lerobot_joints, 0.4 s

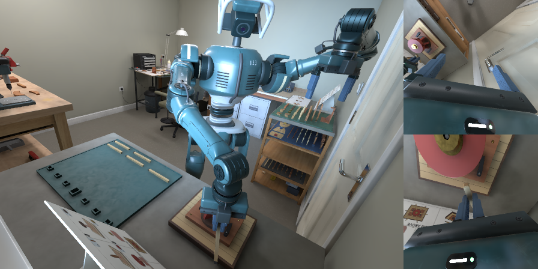R joints 79 7 -94 32 -88 80 -142, 616 -130 123, -5 3 -100, 22 98 2, 10. L joints 133 49 -106 105 -59 99 -125, 399 220 448, 0 0 -100, 0 100 0, 110. Torso joints 497. Base. Camera 943 -261 575, -88 15 -46, 11 99 10
{"right_j1.pos": 79.2, "right_j2.pos": 6.8, "right_j3.pos": -94.1, "right_j4.pos": 32.1, "right_j5.pos": -88.3, "right_j6.pos": 80.1, "right_j7.pos": -142.2, "right_grip.pos": 9, "left_j1.pos": 132.8, "left_j2.pos": 48.8, "left_j3.pos": -106.0, "left_j4.pos": 104.9, "left_j5.pos": -59.2, "left_j6.pos": 99.4, "left_j7.pos": -125.3, "left_grip.pos": 100, "t1.pos": 497.0, "forward.pos": 0.0, "left.pos": 0.0, "turn_left.pos": 0.0}

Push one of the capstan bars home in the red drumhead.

{"right_j1.pos": 81.2, "right_j2.pos": 9.6, "right_j3.pos": -94.0, "right_j4.pos": 37.4, "right_j5.pos": -88.1, "right_j6.pos": 81.7, "right_j7.pos": -139.8, "right_grip.pos": 8, "left_j1.pos": 132.8, "left_j2.pos": 48.8, "left_j3.pos": -106.0, "left_j4.pos": 104.9, "left_j5.pos": -59.1, "left_j6.pos": 99.4, "left_j7.pos": -125.2, "left_grip.pos": 100, "t1.pos": 497.1, "forward.pos": 0.0, "left.pos": 0.0, "turn_left.pos": 0.0}
